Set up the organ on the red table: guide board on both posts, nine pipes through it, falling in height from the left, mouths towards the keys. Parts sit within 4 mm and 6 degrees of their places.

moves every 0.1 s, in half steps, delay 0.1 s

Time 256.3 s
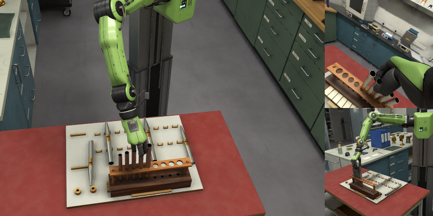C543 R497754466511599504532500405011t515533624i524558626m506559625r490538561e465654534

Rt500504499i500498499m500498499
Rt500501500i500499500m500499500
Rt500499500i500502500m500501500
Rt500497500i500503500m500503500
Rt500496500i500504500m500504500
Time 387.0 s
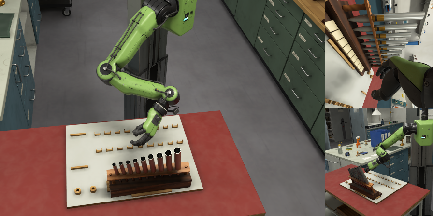C543 R490772498425567501499501400042t515518625i524575626m507576626r490540566e460735553

B500500423
B500500428
B500500434
B500500440
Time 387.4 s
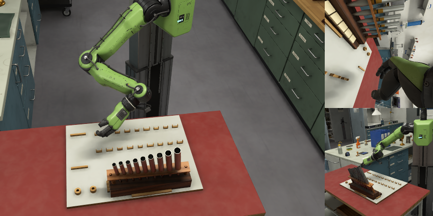C543 R456772508428567518477501403042t515518625i524575626m507576626r490540566e439735569

B500500448
R502498500 B500500457
B500500466
B500500476
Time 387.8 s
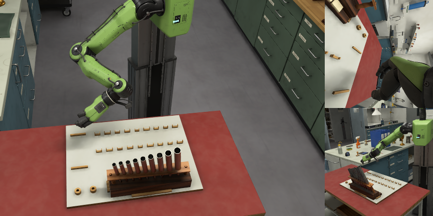C543 R433772521432567530460501408042t515518625i524575626m507576626r490540566e427735583

B500500486
R502498500
hold
R502500500
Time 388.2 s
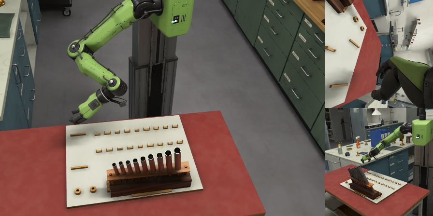C543 R428772524433567533457501410042t515518625i524575626m507576626r490540566e424735588

hold
hold
R517494479496498493500t500503500i500497500m500497500
R536486456492496485500t500505500i500494500m500494500
R553478435491492480500t500505500i500494500
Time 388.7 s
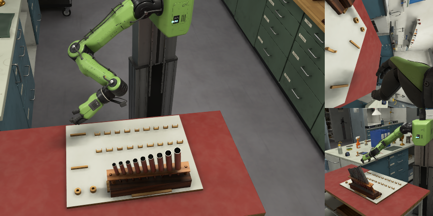C543 R430771523434568532458501409041t515518625i524575626m507575626r490540566e425736587

R564472426490490478500t500505500i500496500m500496500
R571468424490490476500t500505499i500497499m500497499r500500499
R572468426489490474500t500502500i500499500m500499500r499500500
R572468428490490476500
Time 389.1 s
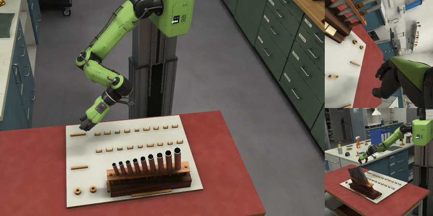C543 R441767509443578524462501407030t515524625i524569626m507569626r490540566e436742578

R575466429492490475500
R577464431492490475500
R576462433492490477500r501500500
R576458435493488479500
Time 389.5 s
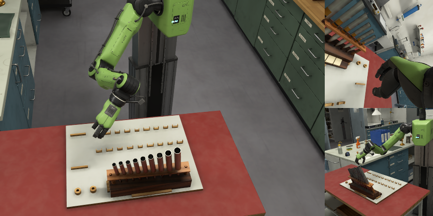C543 R456760493457589515469501405028t515525625i524568626m507569626r489540566e451745566

R577454437493488479500
R575450439493488479500
R576448441491488482500
R579450445491486482500
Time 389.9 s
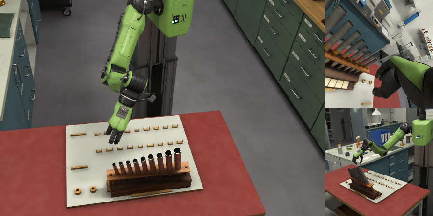C543 R473752479471595508477501403028t515525625i524568626m507569626r490540566e466742555

R582452448494486483500
R587460453496486483500
R588468457498486484500
R584482466501486487500
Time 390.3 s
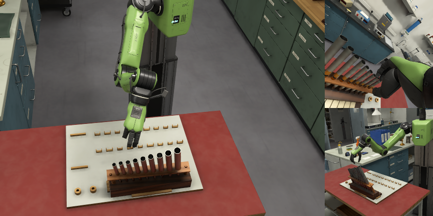C543 R492740466484599500488498401028t515525625i524568626m507569626r490540566e480735546

R574494475501488489500
R554508486500490494500
R533516493501494496500
R515512496
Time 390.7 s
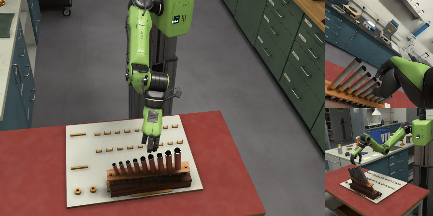C543 R508739460492600500497500400028t515525625i524568626m507569626r490540566e491730543

R506506499
hold
hold
hold
